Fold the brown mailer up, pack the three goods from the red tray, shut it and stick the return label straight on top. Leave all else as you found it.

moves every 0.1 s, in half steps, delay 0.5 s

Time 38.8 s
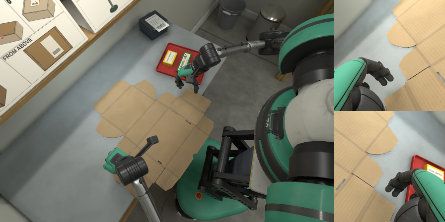C564 R531679366525595482423531556060t515510624i524584625m506584625r490540566l478539560e612643400 L472681285513599491580484441060t515491624i523416626m507416626r490460566l478461560e529640203

B468512458
B459515446
B454517439
B456517440
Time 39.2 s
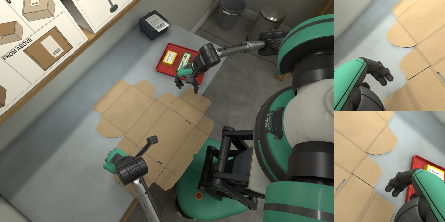C564 R530679366525595482423531556060t515510624i524584625m506584625r490540566l478539560e612644400 L472682285513599491580484442060t515491624i523416626m507416626r490460566l478461560e529640203

B463514449
B474510464
B487505482
hold
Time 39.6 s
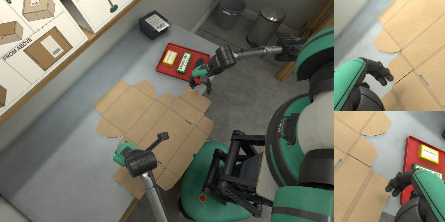C564 R549679365523595479430531564060t515510624i524584625m506584625r490540566l478539560e633644390 L481682291512599489573484433060t515491624i523416626m507416626r490460566l478461560e530640203

R495504507498500499500
R498502504
hold
hold
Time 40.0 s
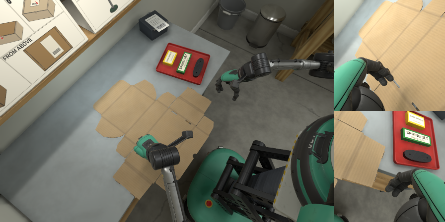C564 R574678360519595477440530574060t515510624i524584625m506584625r490540566l478539560e661644373 L496681296509599488562485423060t515491624i523416626m507416626r490460566l478461560e530640203

hold
hold
hold
hold
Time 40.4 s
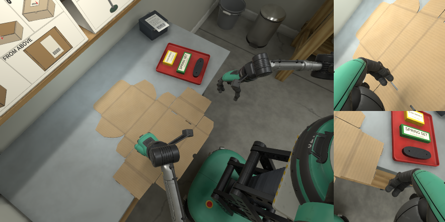C564 R574679361519595475441531574060t515510624i524584625m506584625r490540566l478539560e662644371 L496682297510599488561484423060t515491624i523416626m507416626r490460566l478461560e530640203

hold
R484500502501488509500t500504500i500496500m500496500 L506504507502504501500t500505500i500495500m500495500
R467504506503476519500t500510500i500495500r500500499l500500499 L511508515504508502500
R461506510503472523500t500502500i500498500m500498500r499500500l501500500 L514512519504512502500
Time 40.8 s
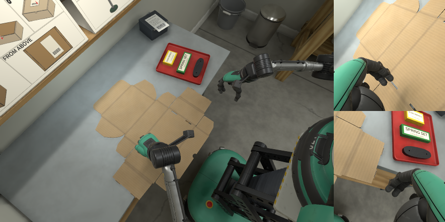C564 R575679360519595476441531574060t515510624i524584625m506584625r490540566l478539560e662644371 L497682297510599488561485423060t515491624i523416626m507416626r490460566l478461560e530640203

R461504510503472523500t500507500i500496500m500496500r500500499 L516512520504512502500
R460502507503472523500t500497500i500499500m500499500r500500501 L516512518504510502500
R460504507503472523500t500498500r500500501 L515510517503510503500
R462504508503470525500i500501500r500500501 L512510518503512503500
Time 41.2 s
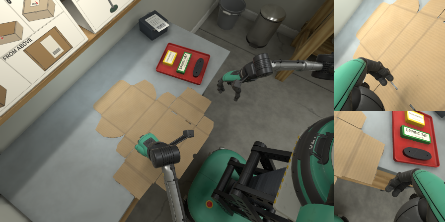C564 R573679360518596476438530572058t515510624i524584625m506584625r490540566l478539560e662643372 L497682297509599488561485422062t515492624i523415626m507415626r490460566l478461560e530640203

R461506510503470525500i500501500r500500499 L512510518504512502500
R461506510503472525500r500500499 L514510519504510502500
R459506509503472523500 L514512519504510502500
R460506507503470523500 L514512519504512502500
